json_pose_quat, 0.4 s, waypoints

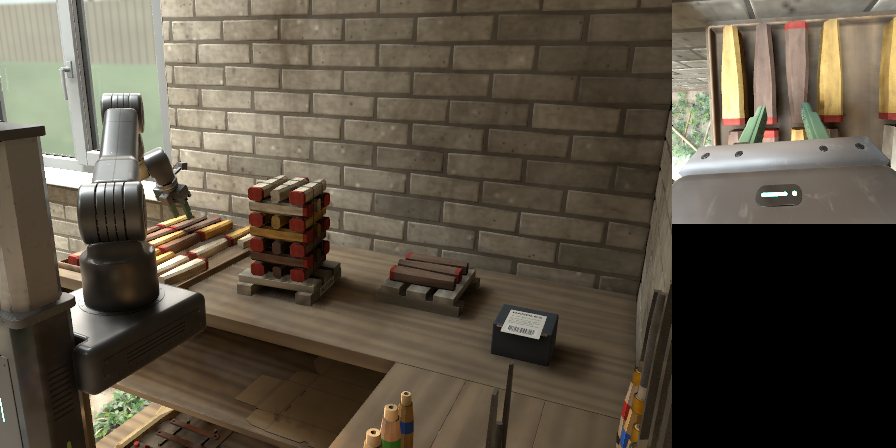R 726 458 85, 46 3 -89, 7 -100 0, 47. Base. Camera -689 -893 625, 84 45 -29, 48 -88 1
{"arm": {"position": [0.726, 0.458, 0.085], "rotation": [0.006, -0.971, -0.035, -0.236], "gripper": 0.047}, "base": [0.000, 0.000, 0.000]}

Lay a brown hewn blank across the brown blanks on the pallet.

{"arm": {"position": [0.728, 0.494, 0.069], "rotation": [-0.002, -0.969, -0.002, -0.248]}}
